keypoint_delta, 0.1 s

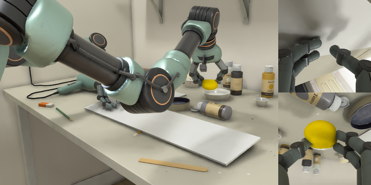R 218 228 1007, 17 85 50, -96 2 28, 37, tips 0 -31 146, 12 24 147, -12 22 147. L -96 299 1026, 30 78 -55, 75 -55 -37, 14, tips 0 17 145, 12 -13 145, -12 -16 147. Camera 340, -1 25 97, 100 4 0

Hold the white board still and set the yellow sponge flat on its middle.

R455500469483498511510499497t500504499i500496499m500499500 L500504500505496496493504502t500500500i500484505m500500500
